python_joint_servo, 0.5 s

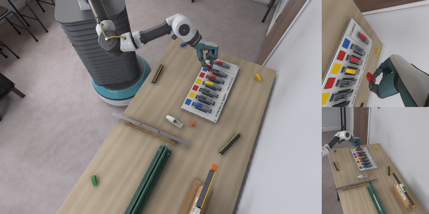R joints 20 68 93 45 -63 -32, 512 -648 145, 12 -66 -74, 93 34 -16, 4, tips 15 33 124, 16 59 125, 7 45 63, -10 42 56, -22 41 51. Torso joints 241. Base. Camera 213 -1148 825, 6 45 -89, 98 -20 -4
arm.servo_j([0.355, 1.185, 1.617, 0.784, -1.095, -0.565])
arm.gripper.move(0.004)
arm.move_thumb(0.015, 0.033, 0.124)
arm.move_index(0.016, 0.059, 0.125)
arm.move_middle(0.007, 0.045, 0.063)
arm.move_ring(-0.010, 0.042, 0.056)
arm.move_little(-0.022, 0.041, 0.051)
torso.move(0.241)
base.move(0.000, 0.000, 0.000)

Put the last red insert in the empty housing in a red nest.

arm.servo_j([0.524, 1.134, 1.253, 1.248, -1.037, -1.397])
arm.gripper.move(0.000)
arm.move_thumb(0.016, 0.043, 0.121)
arm.move_index(0.017, 0.049, 0.121)
arm.move_little(-0.021, 0.041, 0.051)
